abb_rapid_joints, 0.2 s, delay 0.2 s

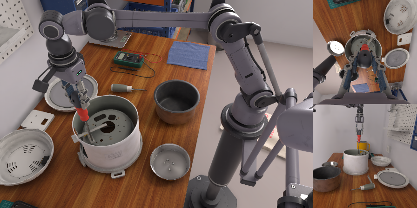R joints -25 33 84 0 90 128, 503 234 347, 0 -1 -100, 97 -23 0, 33. Camera 162 634 868, 18 -64 -75, -96 -27 0
MoveAbsJ [-25.2,32.9,83.7,-0.4,90.0,128.4], vmax, fine, tool0;
g_MoveTo 33.4;

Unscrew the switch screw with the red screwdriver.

MoveAbsJ [-24.7,32.9,85.3,0.1,90.4,128.5], vmax, fine, tool0;
g_MoveTo 0.1;
